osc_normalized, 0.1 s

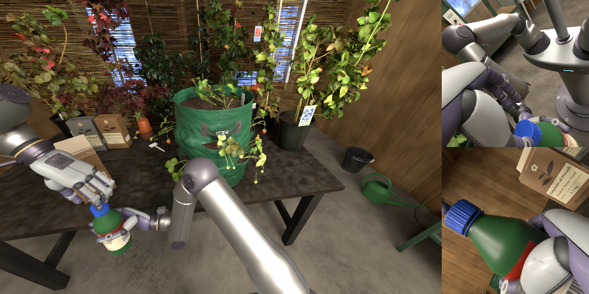R 421 223 152, -39 90 21, 92 40 3, 43, tips 18 25 135, 26 88 137, 5 80 137, -15 83 132. L 426 190 294, 0 1 -100, 53 85 0, 55, tips 16 -16 137, 26 -87 138, 5 -87 137, -15 -87 134. Camera 50 -36 660, 74 -33 -59, -41 -91 0

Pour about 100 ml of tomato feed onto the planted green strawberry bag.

[0.000, 0.000, 0.000, 0.000, 0.000, 0.000, 0.47, 0.000, 0.000, 0.000, 0.000, 0.001, -0.006, 0.000, 0.000, 0.000, 0.000, 0.000, 0.000, 0.016, -0.006, -0.013, 0.025, 0.020, 0.001, -0.05, 0.000, 0.000, 0.000, 0.000, 0.000, 0.000, 0.000, 0.000, 0.000, 0.000, 0.000, 0.000]
